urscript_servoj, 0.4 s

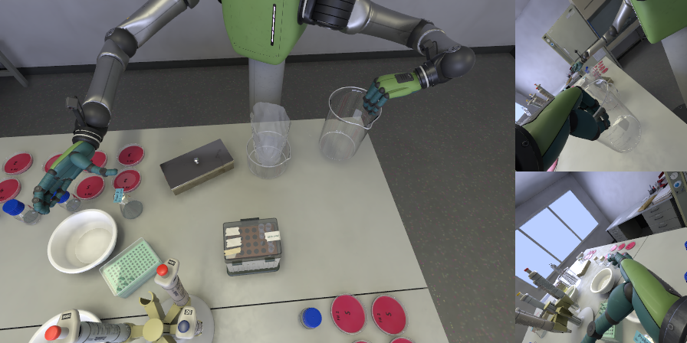R joints 65 30 -64 68 25 -14 125, 814 -110 228, 49 85 -18, 87 -50 1, 96, tips 15 -36 106, 21 130 107, 4 131 108, -13 131 104, -30 123 85. L joints 119 132 -99 122 131 -88 -63, 226 425 211, 16 -26 -95, -44 84 -31, 0, tips 18 -37 124, 21 -50 125, 4 -47 122, -11 -45 121, -27 -51 109. Camera 891 366 783, -47 -21 -86, -42 91 1
servoj([1.1420, 0.5278, -1.1255, 1.1819, 0.4304, -0.2527, 2.1838]) # right
rq_move(0) # right
set_thumb([0.015, -0.036, 0.106]) # right
set_index([0.021, 0.130, 0.107]) # right
set_middle([0.004, 0.131, 0.108]) # right
set_ring([-0.013, 0.131, 0.104]) # right
set_little([-0.030, 0.123, 0.085]) # right
servoj([2.0838, 2.3013, -1.7364, 2.1340, 2.2846, -1.5301, -1.1068]) # left
rq_move(255) # left
set_thumb([0.018, -0.037, 0.124]) # left
set_index([0.021, -0.050, 0.125]) # left
set_middle([0.004, -0.047, 0.122]) # left
set_ring([-0.011, -0.045, 0.121]) # left
set_little([-0.027, -0.051, 0.109]) # left

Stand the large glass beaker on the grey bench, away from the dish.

set_thumb([0.015, -0.036, 0.107]) # right
set_ring([-0.013, 0.131, 0.105]) # right
set_little([-0.031, 0.125, 0.083]) # right
servoj([2.0863, 2.3630, -1.8658, 2.1260, 2.2168, -1.5001, -1.2351]) # left
set_thumb([0.007, -0.064, 0.111]) # left
set_index([0.019, -0.033, 0.117]) # left
set_middle([0.005, -0.045, 0.121]) # left
set_ring([-0.011, -0.044, 0.120]) # left
set_little([-0.028, -0.048, 0.108]) # left
